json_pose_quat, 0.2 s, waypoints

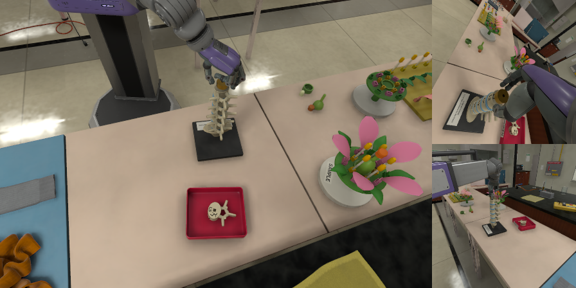R 534 522 1067, 2 -1 -100, 8 100 -1, 44, tips 15 18 122, 23 77 123, 6 77 123, -8 32 77, -18 32 69. Base. Camera 1023 482 1551, -51 4 -86, -1 100 6
{"arm": {"position": [0.534, 0.522, 1.067], "rotation": [0.009, 0.042, 0.999, -0.006], "gripper": 0.044, "thumb": [0.015, 0.018, 0.122], "index": [0.023, 0.077, 0.123], "middle": [0.006, 0.077, 0.123], "ring": [-0.008, 0.032, 0.077], "little": [-0.018, 0.032, 0.069]}, "base": [0.000, 0.000, 0.000]}

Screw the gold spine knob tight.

{"arm": {"position": [0.535, 0.521, 1.068], "rotation": [0.001, -0.136, 0.991, 0.001], "gripper": 0.045, "thumb": [0.015, 0.019, 0.122], "index": [0.024, 0.078, 0.123], "ring": [-0.008, 0.031, 0.077], "little": [-0.018, 0.033, 0.070]}, "base": [0.001, 0.000, 0.000]}
